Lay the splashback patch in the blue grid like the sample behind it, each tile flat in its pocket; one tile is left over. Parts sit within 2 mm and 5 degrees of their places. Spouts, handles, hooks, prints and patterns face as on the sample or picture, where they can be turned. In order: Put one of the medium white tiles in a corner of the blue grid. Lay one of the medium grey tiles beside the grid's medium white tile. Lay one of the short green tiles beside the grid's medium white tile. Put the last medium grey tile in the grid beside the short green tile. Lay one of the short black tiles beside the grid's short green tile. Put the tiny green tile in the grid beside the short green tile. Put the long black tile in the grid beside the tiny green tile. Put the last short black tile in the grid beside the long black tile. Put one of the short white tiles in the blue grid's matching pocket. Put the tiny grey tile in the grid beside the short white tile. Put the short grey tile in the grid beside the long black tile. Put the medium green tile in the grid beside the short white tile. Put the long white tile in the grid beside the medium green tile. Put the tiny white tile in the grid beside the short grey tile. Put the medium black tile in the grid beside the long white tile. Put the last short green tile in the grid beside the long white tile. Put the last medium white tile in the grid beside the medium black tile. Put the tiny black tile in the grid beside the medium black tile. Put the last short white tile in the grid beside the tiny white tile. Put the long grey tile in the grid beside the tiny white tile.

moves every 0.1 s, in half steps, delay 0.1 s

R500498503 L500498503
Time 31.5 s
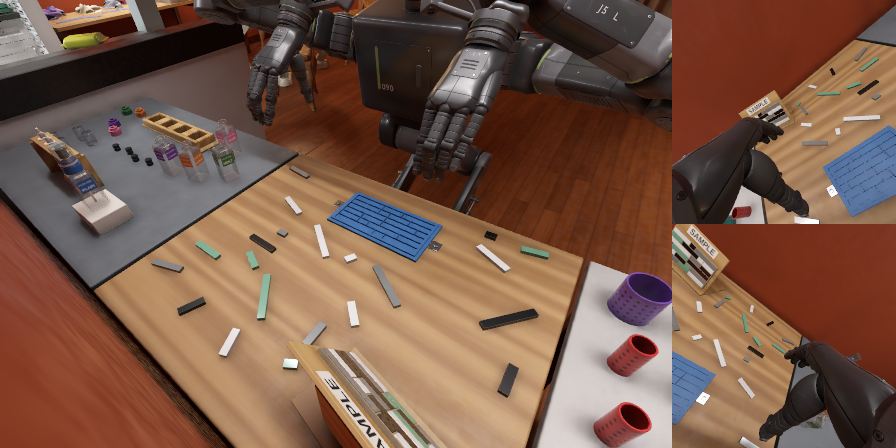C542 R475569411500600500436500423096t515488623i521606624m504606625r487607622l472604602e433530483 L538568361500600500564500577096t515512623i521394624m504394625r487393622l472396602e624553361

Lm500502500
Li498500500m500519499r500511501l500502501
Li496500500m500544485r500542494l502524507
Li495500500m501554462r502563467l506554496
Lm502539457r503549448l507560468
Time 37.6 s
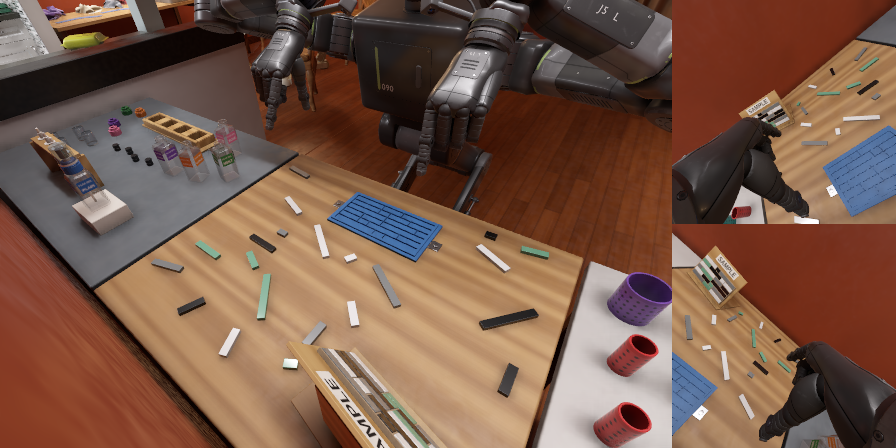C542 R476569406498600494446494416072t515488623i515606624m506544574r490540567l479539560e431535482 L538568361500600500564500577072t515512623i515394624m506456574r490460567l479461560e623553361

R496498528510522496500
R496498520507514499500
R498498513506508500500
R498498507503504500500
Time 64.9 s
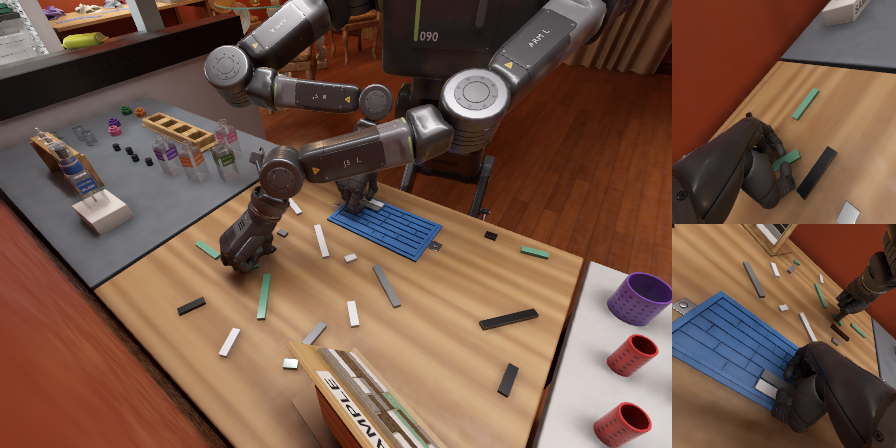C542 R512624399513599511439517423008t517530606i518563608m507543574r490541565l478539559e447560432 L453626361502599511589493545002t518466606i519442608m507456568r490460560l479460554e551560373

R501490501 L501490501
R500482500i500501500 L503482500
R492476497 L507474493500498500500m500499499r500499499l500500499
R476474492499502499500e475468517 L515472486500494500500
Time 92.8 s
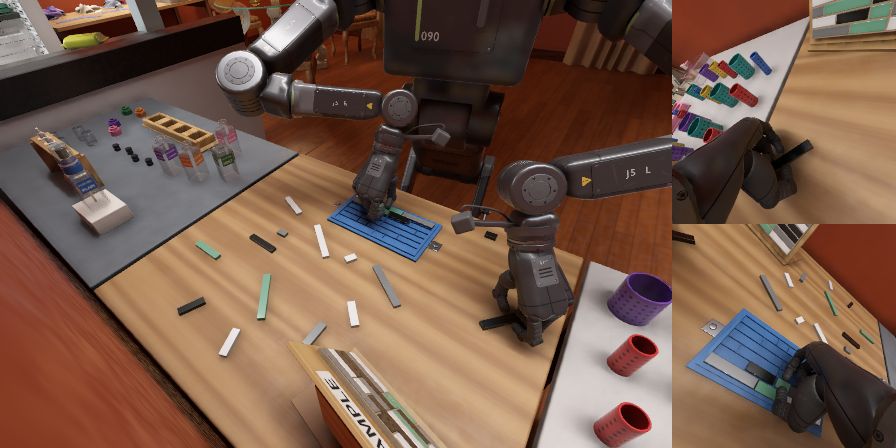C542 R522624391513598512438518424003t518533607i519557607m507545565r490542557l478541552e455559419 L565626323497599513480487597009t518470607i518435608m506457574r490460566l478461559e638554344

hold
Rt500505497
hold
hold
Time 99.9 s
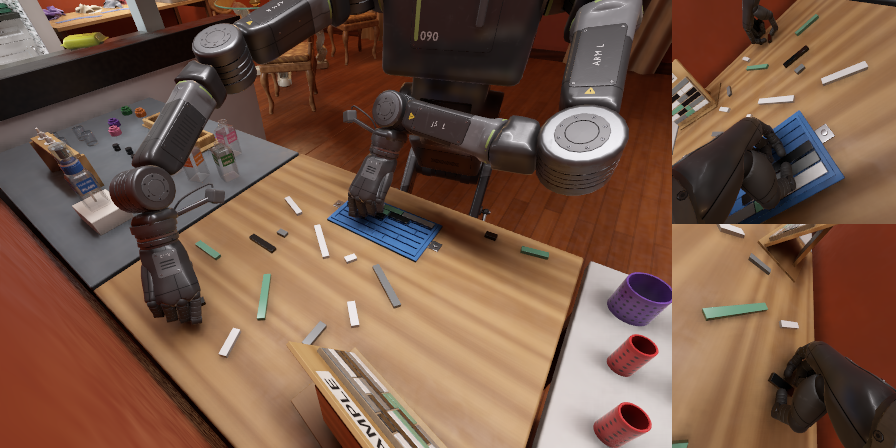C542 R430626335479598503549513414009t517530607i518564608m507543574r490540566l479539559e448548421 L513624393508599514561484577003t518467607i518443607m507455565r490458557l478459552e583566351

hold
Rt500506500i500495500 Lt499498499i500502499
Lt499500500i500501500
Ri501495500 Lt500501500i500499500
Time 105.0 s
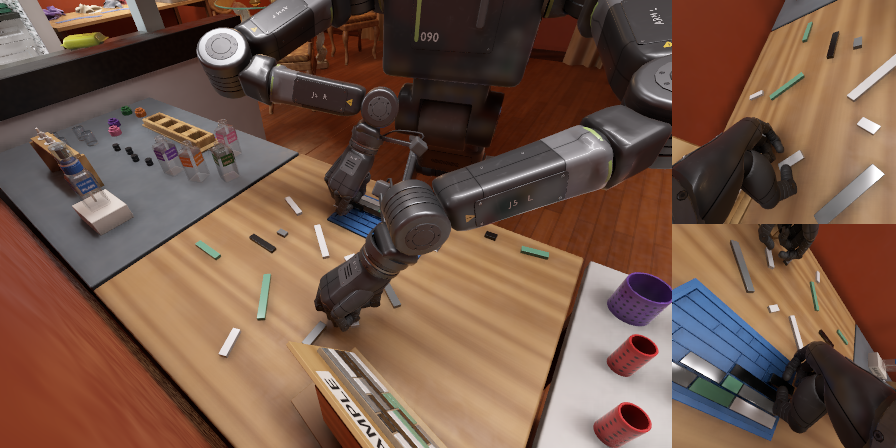C542 R505621395497596528435519427003t518533607i518558608m507544565r490543557l478541552e449551421 L502623328513599502598487512010t517470606i518436608m507456574r490460566l479461559e593548340

R503508503 L501512501e494500503
R504504502 L501508501e496498501
R504500499 L501504501
R501500499496500496500
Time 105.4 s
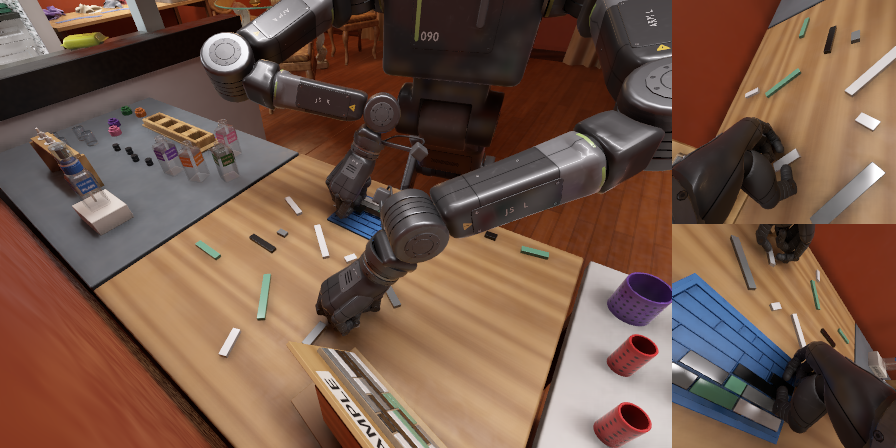C542 R505623395496596527435518427003t518533607i518558608m507544565r490543557l478541552e450552421 L502625328513599502599487511010t517470606i518436608m507456574r490460566l479461559e593549340

R500498500493500493500
R500498500495500494500
R500498500497500497500
R500498500
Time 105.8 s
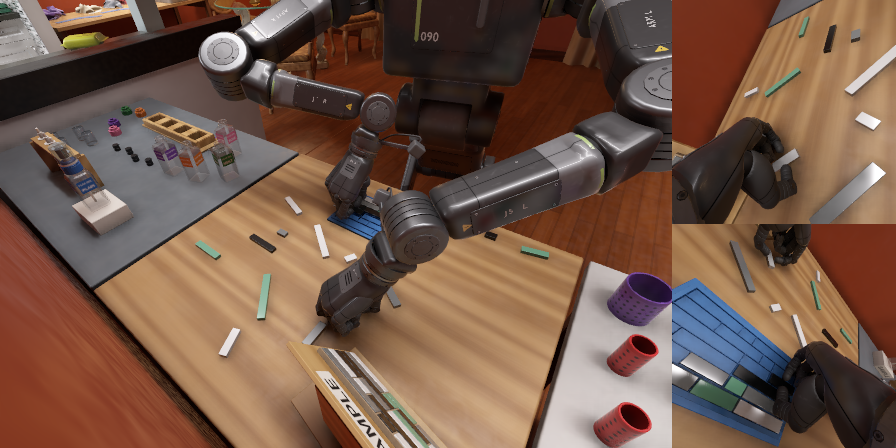C542 R505623394500597524435518426003t517533607i518558608m507544565r490543557l478541552e448552423 L502626328513599502599487511010t517470606i518436608m507456574r490460566l479461559e593549340

hold
hold
Rt500502499i501498499 Lt500495500i500505500
Rt500501500i500499500
R501498501t500499500i500501500 Li501505500
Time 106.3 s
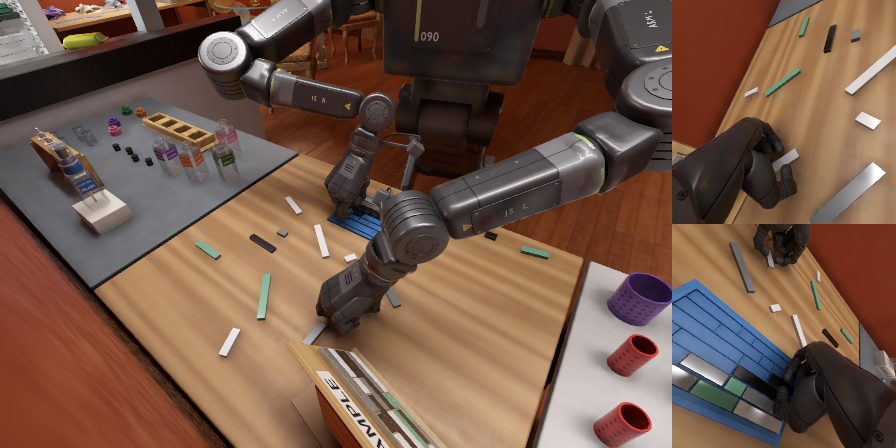C542 R505623394500597524435518426003t518533607i519558608m507544565r490543557l478541552e448552424 L502626328513599502599487511006t517468606i518438608m507456574r490460566l479461559e593549340

Rt500498500i499502500 Li501505500
Rt500497500i499503500 Lt500499500i501505500
Rt500498500i499504500m500499504r500500502l500500502 Lt500501499i500501499
Rm500500506r501497504l501498505 Lt501498498i500502498m500500497r500500497l500499498
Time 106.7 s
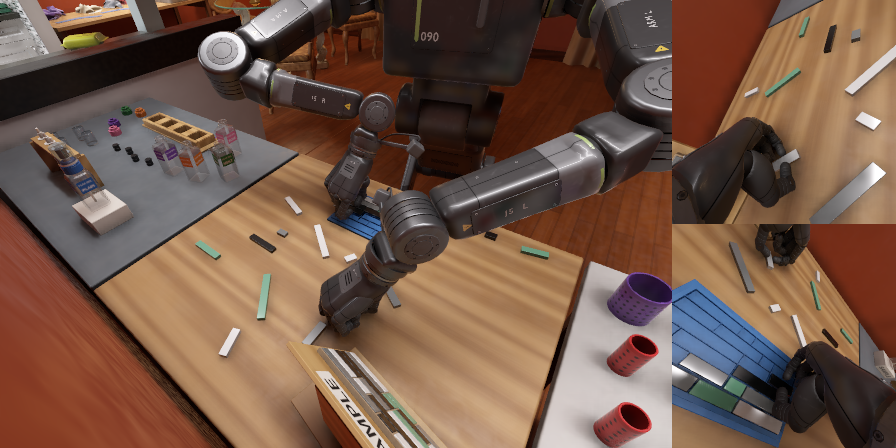C542 R505623394500597524435518426007t517531607i518560608m507544565r490543557l478541552e448552424 L502626328513599502599487511003t517467607i519443609m507456574r490460566l479461559e593549340

Ri500502500m499500506r501497504 Ll501500497
Rt500501500m499500505r500499503l500500503 Lt501495498i501504499m500500497r500500497l501500497
Rm500500502r500500502l500500502 Lt500496498m500500497r500500497l500500497
Rm500500502r500500502l500499502 Lm500500497r500500497
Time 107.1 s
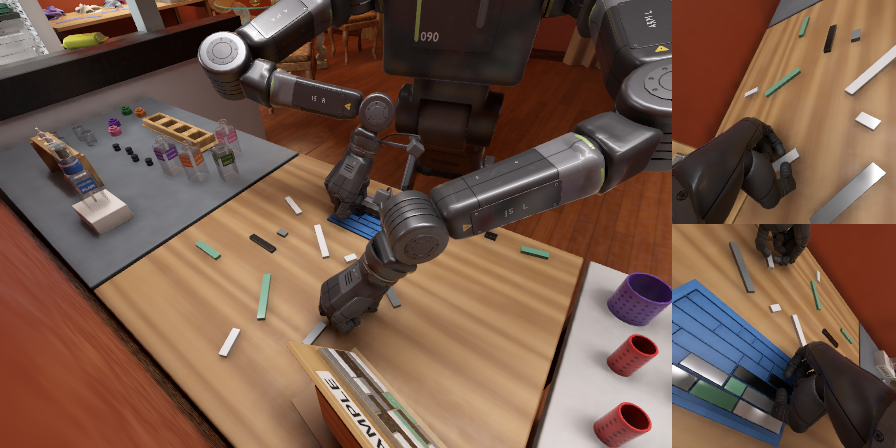C542 R505623394500597524435518426008t518531607i518563608m506543572r490540562l478540557e448552424 L502626328513599502599487511003t518467606i519442608m507456570r490460562l479461556e593549340

Rm500500502r500500502l501499502 Li500504498m500500497r500500497l500499498
Rr500500502
R501498501499500499500r500500502 Lm500500497r500499498l500499498
R501496504490498495500
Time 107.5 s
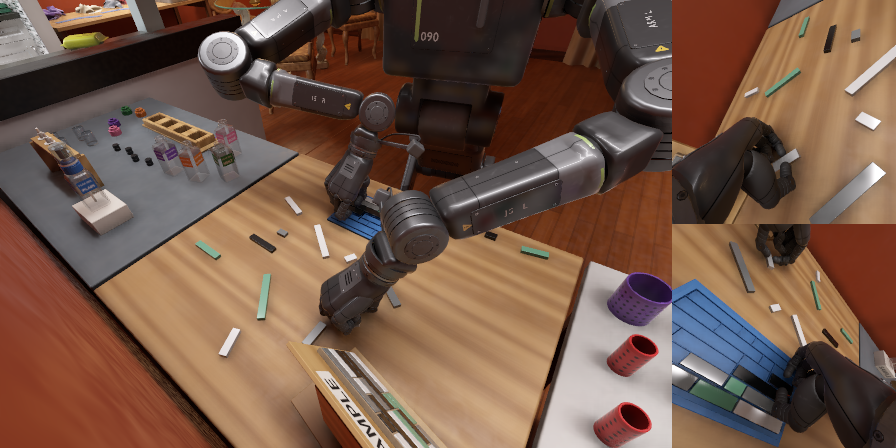C542 R505623394500597524435518426007t518531607i518563608m506543574r490540565l479539559e448552424 L502626328513599502599487511003t518467606i518442608m507456567r490460559l479460554e593549340

R503494506482498492500
R501494507479496492500 Lr500499499l500499499
R501494510479496492500
R495494521485498495500e482496530
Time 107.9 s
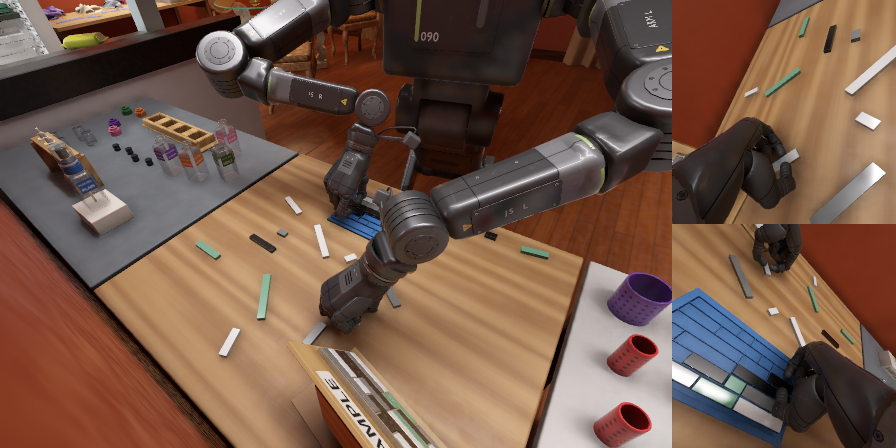C542 R505623394505599512438512423007t518531607i518563608m506543574r490540565l479539559e445552430 L502626328513599502599487511003t518467606i518442608m507456565r490459558l478459552e593549340

R487494534492500500500
R482496539496500501500
R482500539
R489502526
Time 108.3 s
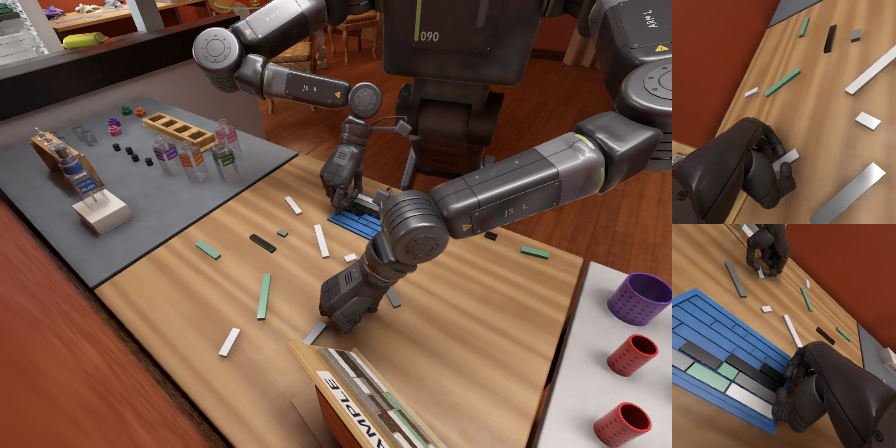C542 R502622401505600506438508422007t518531607i518563608m506543574r490540565l479539559e441552437 L502626328513599502599487511003t518467606i518442608m507456565r490458557l478459552e593549340

R498504510
R504504499
R509502495
R509498495
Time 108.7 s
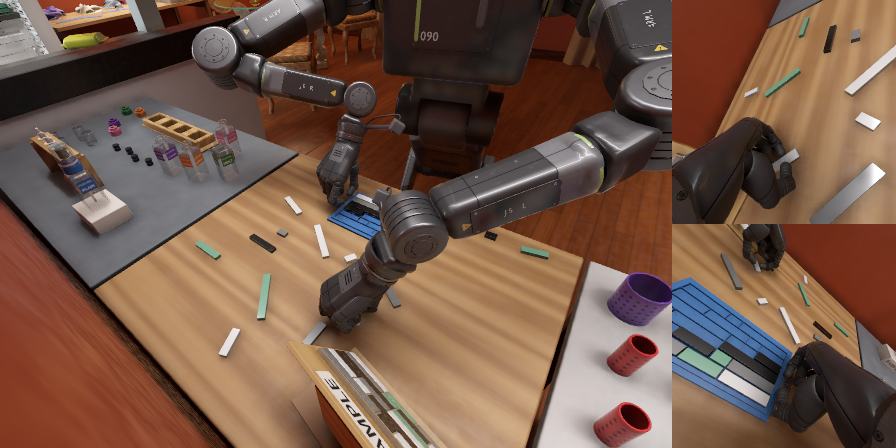C542 R501623403506600506438508422007t518531607i518563608m506543574r490540565l479539559e441552437 L502626328513599502599487511003t518467606i518442608m507456565r490458557l478459552e592549340

R507496496
R508494488
R509490478
R515492464500500500500e513492466
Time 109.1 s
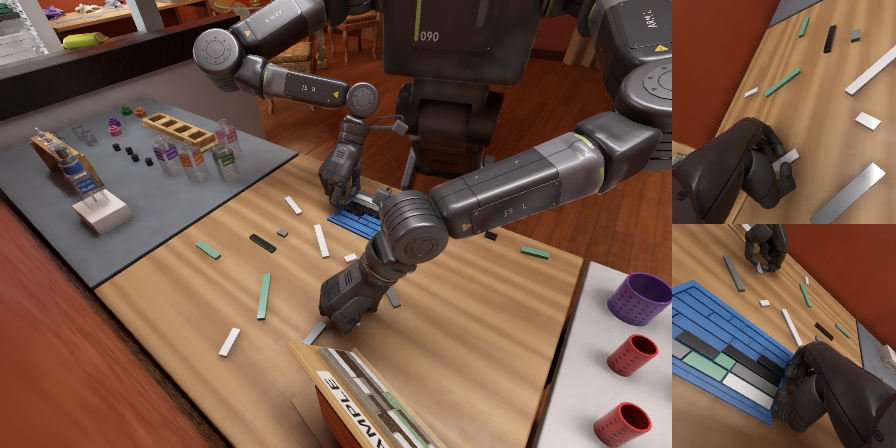C542 R503623401506600506438508422007t518531607i518563608m506543574r490540565l479539559e442553435 L502626328513599502599487511003t518467606i518442608m507456565r490458557l478459552e592549340

R518498464504500499500
R514498474
hold
hold
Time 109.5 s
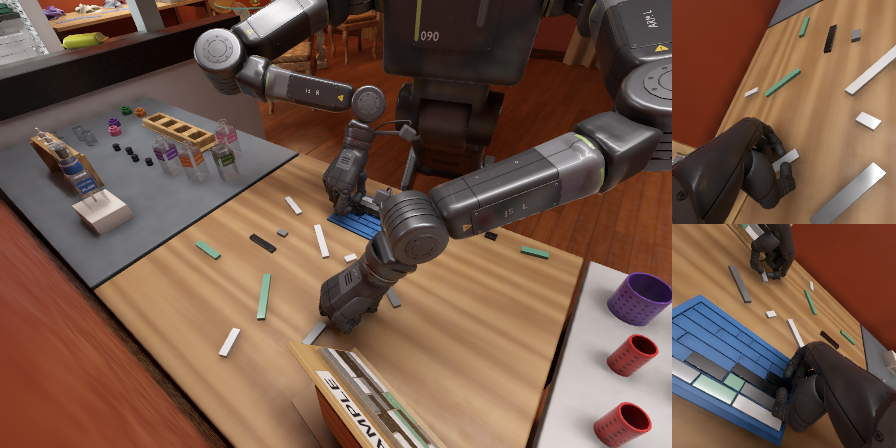C542 R505622394506599508438510422007t518531607i518563608m506543574r490540565l479539559e444552430 L502626328513599502599487511003t518467606i518442608m507456565r490458557l478459552e592549340

hold
hold
R501492501t500498500i500502500 L501490501
R501484501 L501482501
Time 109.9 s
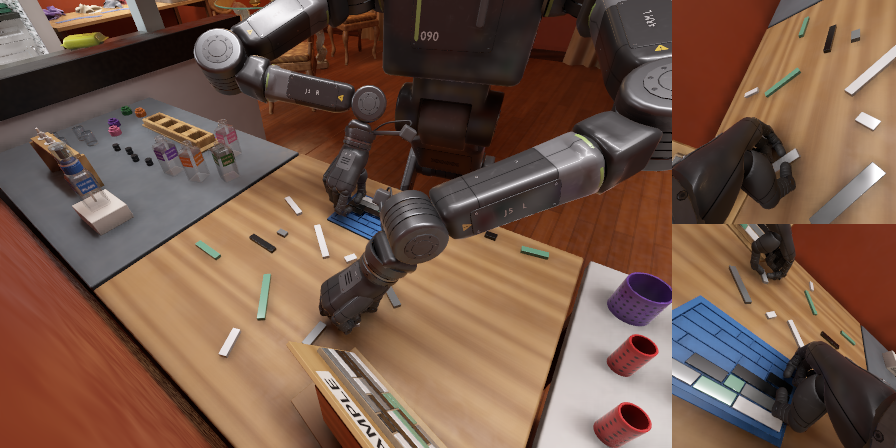C542 R505622395506599508438510422007t518531607i518563608m506543574r490540565l479539559e444552430 L502626328513599502599487511003t518467606i518442608m507456565r490458557l478459552e593548340

R493476501 L507474507500496500500
R480474502 L516472520499490499500
R462480503500498500500 L532472541499480499500
R443488504 L549472564500472497500
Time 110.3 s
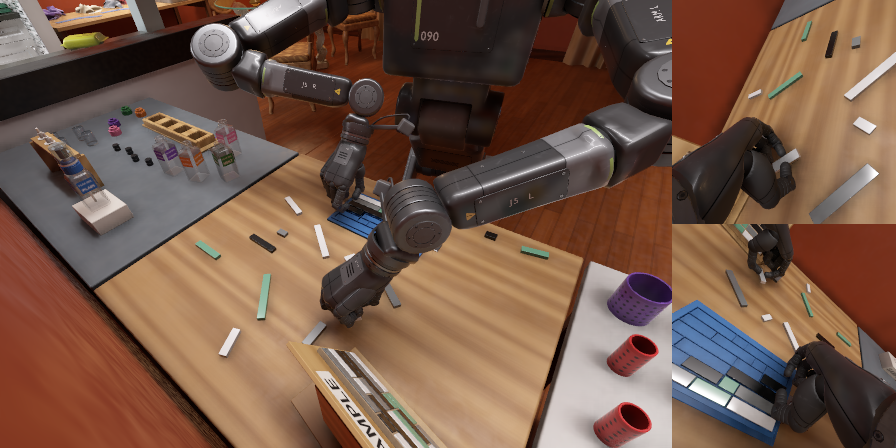C542 R502618395506599508438510422010t517529607i518565608m506543574r490540565l479539559e441548434 L504621330513599502598487515003t518467606i518442608m507456565r490458557l478459552e597544338

R422496501e459456576 L566478586502462496500
R411498495501498499500e462452585 L576486602500454494500
R404498485e470456582 L582492609500448494500
R409498475501498499500e481466567 L581496608502450496500
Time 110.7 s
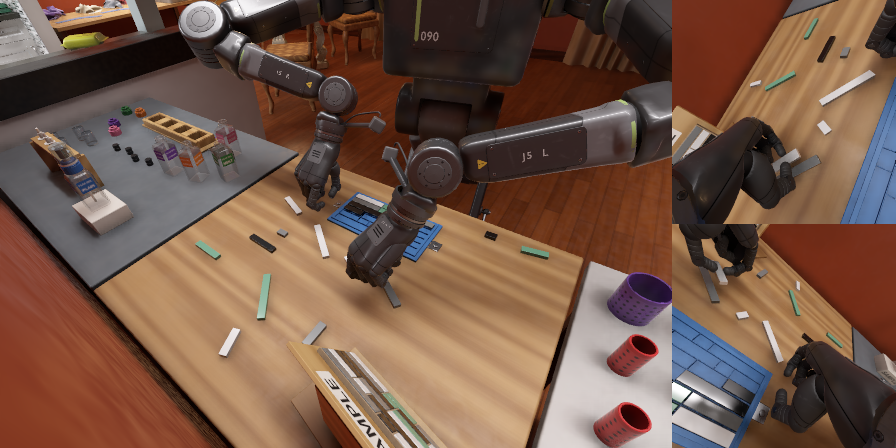C542 R483617394507599509440512421010t517529607i518565608m506543574r490540565l479539559e434539451 L520617351515599506587484546003t518467606i518442608m507456565r490458557l478459552e607543336

R418500462500496500500e489472541 L578500602502452496500
R430504451500496500500 L576502596503454494500
R451510450501498499500 L564506580503460494500
R468512454 L551512564503470494500
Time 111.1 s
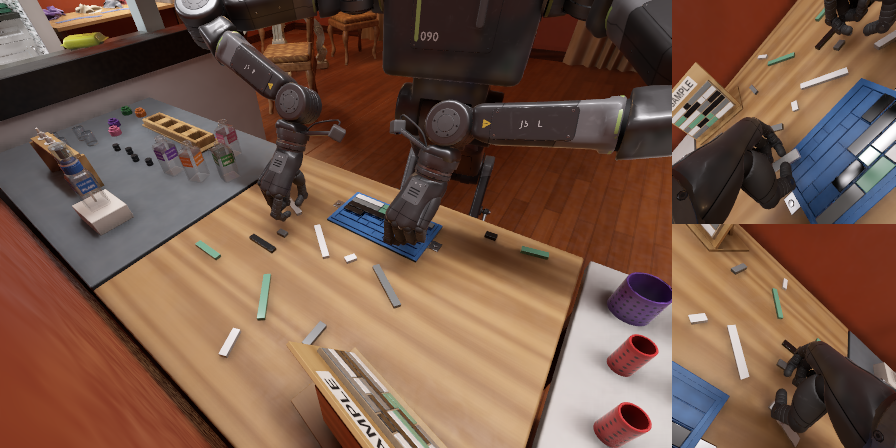C542 R469618386507599510442512420010t517529607i518565608m506543574r490540565l479539559e432535455 L533617369514598511570482569003t518467606i518442608m507456565r490458557l478459552e610551338

R483512467500498500500 L535514547502480496500
R492510480 L523512531500488497500
R499506490 L511508515501494499500
R502504496 L505506506501498499500
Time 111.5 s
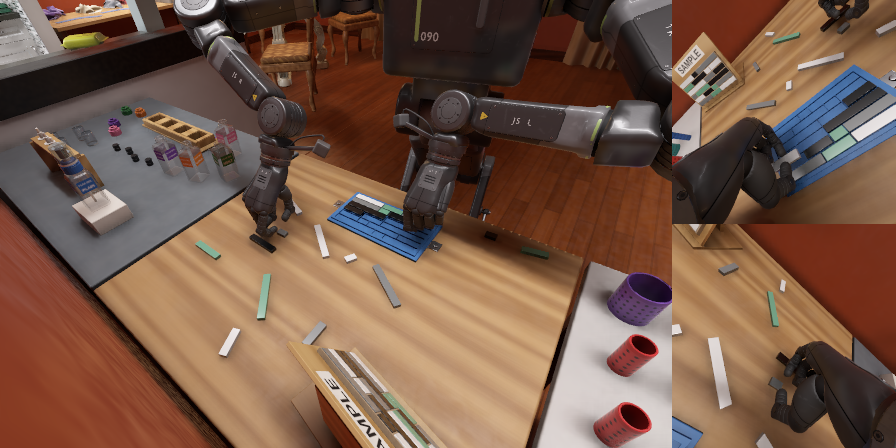C542 R466621380508599511443513419010t517529607i518565608m506543574r490540566l479539559e433536452 L540620377514598514560480577003t518467606i518442608m507456565r490458557l478459552e609556340

hold
hold
hold
R504506502500498500500 L500502500
R504512502 L500506500500500503500
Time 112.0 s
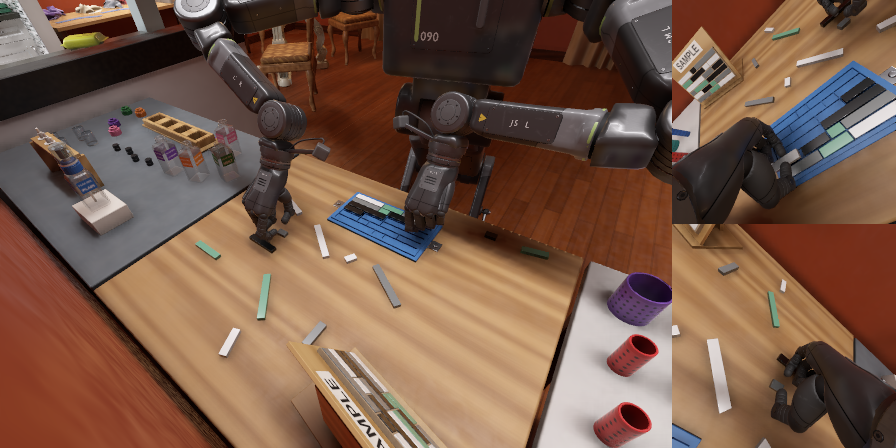C542 R466622380508599510443513419010t517529607i518565608m506543574r490540566l479539559e433536452 L540620377515598514560480578003t518467606i518442608m507456565r490458557l478459552e609557340

R503514500500498500500 L503510500
R503512500 L504510499
R503510500 L506508500
R501506501 L504506502
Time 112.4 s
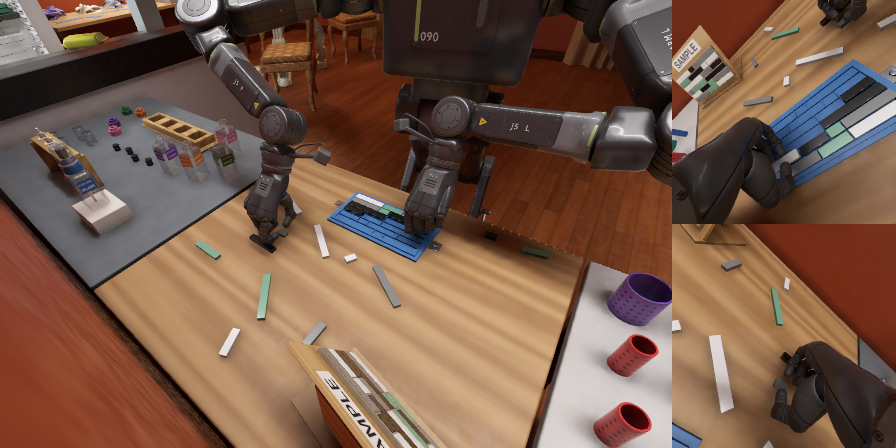C542 R466625380508599510444513418010t517529607i518564608m506543574r490540566l479539559e433538451 L540622377514598514560480578003t518467606i518442608m507456565r490458557l478459552e610558341

L500502503e496496498
Ri499501501 L497500503t499497498i501505497r500499500
L499500501504500504500
L501502499507500507500
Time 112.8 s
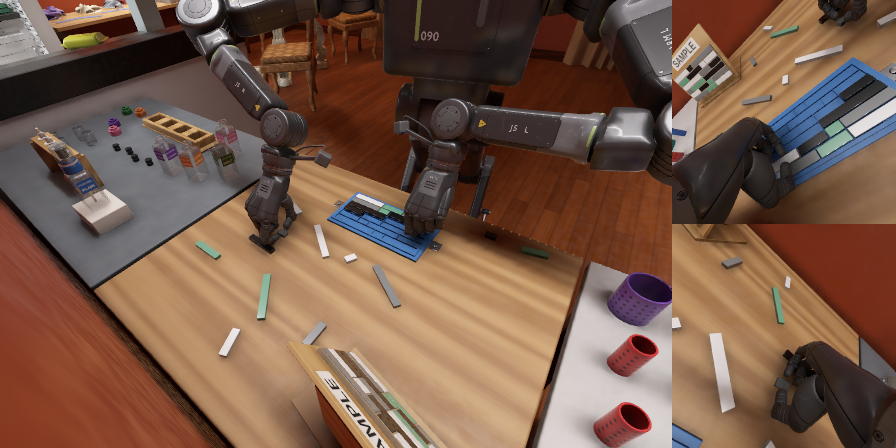C542 R466626380508599510444513418010t517529607i518565608m506543574r490540566l479539559e433538451 L540623377513598515560480578003t517467606i518442608m507456565r490458557l478459552e610557341

L501500499504502507500
L501498499501502504500
L503498500501500501500
hold
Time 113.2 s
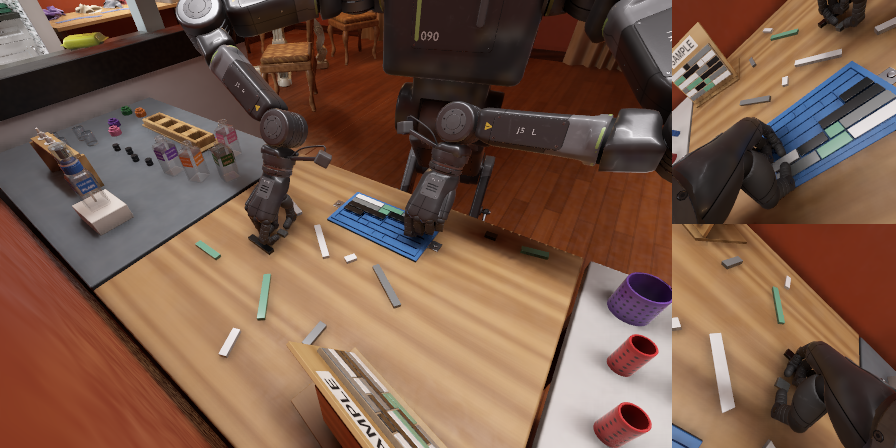C542 R466626380508599510444513418010t517529607i517565608m506543574r490540566l479539559e433538451 L540624377510598517561480577003t517467606i518442608m507456565r490458557l478459552e613557341

hold
Rt500503500i500497500 Lt500498499i501504498
Rt500505500i501494500 Lt500499500i500501500
Lt500501500i500499500
